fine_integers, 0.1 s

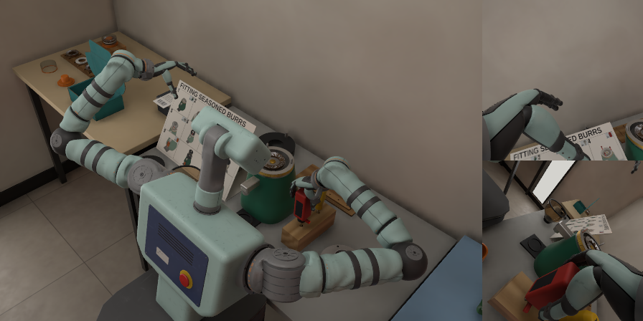R 421 -38 187, 5 -2 -100, 4 100 -2, 67, tips 12 -1 105, 18 79 106, 4 79 105. L 331 399 442, 42 -45 -79, -91 -21 -36, 81, tips 13 10 103, 18 -89 104, 3 -89 105. Base. Camera -394 -603 1193, 53 54 -66, 72 -69 1
42131,-3813,18676,646,30883,-320,6667,1224,-53,10462,1761,7853,10571,382,7894,10518,33074,39853,44228,21758,-19303,10021,8060,1270,1032,10332,1783,-8900,10427,342,-8949,10526,0,0,0

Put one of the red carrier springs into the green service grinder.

42047,-3820,19931,648,30881,-314,6720,1242,-25,10452,1765,7813,10561,388,7901,10513,33100,39846,44209,21759,-19310,10022,8060,1267,1024,10334,1784,-8896,10429,342,-8945,10527,-9,0,-1
